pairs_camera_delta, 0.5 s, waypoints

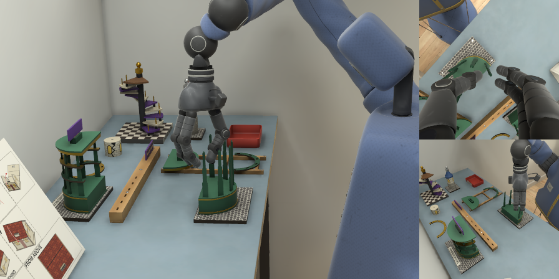R -18 39 1630, 1 98 19, -83 11 -55, 27, tips 0 -25 176, 15 24 178, -15 24 178. Base. Camera 1543, -4 -94 -34

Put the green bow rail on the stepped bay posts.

position x=+15 y=-61 z=+15 rotation rx=+0.1 ry=-13.4 rz=-4.4 thumb thumb_x=+0 thumb_y=+0 thumb_z=+0 index index_x=+0 index_y=+1 index_z=+0 middle middle_x=+0 middle_y=+0 middle_z=+0
